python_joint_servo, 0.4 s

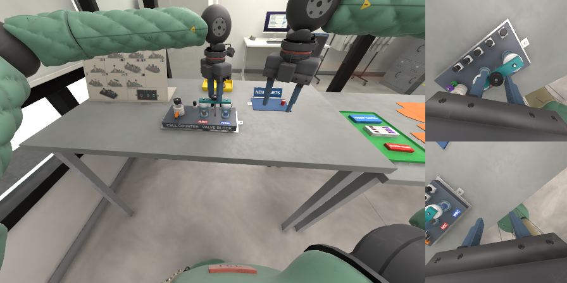R joints 140 64 -113 137 -60 91 -67, 476 -266 1022, 0 0 -100, -70 -71 0, 56. L joints 106 19 -89 106 -74 92 -156, 640 -114 979, 0 0 -100, -89 -46 0, 39. Torso joints 465. Camera 142 -18 1228, 71 -12 -69, -17 -99 0
right.servo_j([2.435, 1.123, -1.972, 2.387, -1.052, 1.587, -1.173])
right.gripper.move(0.056)
left.servo_j([1.856, 0.337, -1.545, 1.851, -1.284, 1.605, -2.715])
left.gripper.move(0.039)
torso.move(0.465)

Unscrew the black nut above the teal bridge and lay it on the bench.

left.servo_j([1.855, 0.337, -1.546, 1.850, -1.284, 1.606, -2.716])
left.gripper.move(0.020)
